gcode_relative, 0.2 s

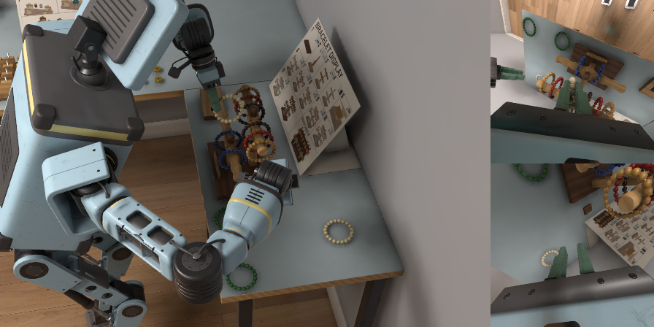R 529 -235 188, 36 47 -80, 15 82 55, 20. L 413 15 281, 15 -35 -92, 4 94 -35, 10. Base. Camera 92 -1253 1481, 21 64 -74, 96 -29 1

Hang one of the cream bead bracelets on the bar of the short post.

T1 G91 G1 X29.5 Y-18.9 Z-31.1 A-6.5 B2.8 C-0.8 S20.3
T2 G91 G1 X-2.2 Y46.8 Z-7.0 A5.3 B1.8 C-1.0 S0.3
